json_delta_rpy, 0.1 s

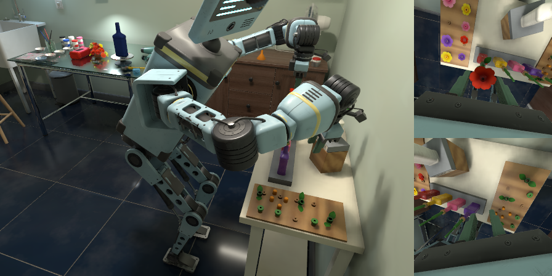R 530 -197 995, -9 26 -96, 43 -86 -27, 29. L 453 118 1040, 0 0 -100, -1 -100 0, 56. Base. Camera 429 -973 1479, -25 80 -55, 95 31 1

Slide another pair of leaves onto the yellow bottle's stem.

{"right": {"position": {"x": 0.8, "y": -3.8, "z": -6.1}, "rotation": {"roll": -0.3, "pitch": 1.5, "yaw": -3.6}}, "left": {"grip": 0.47}}
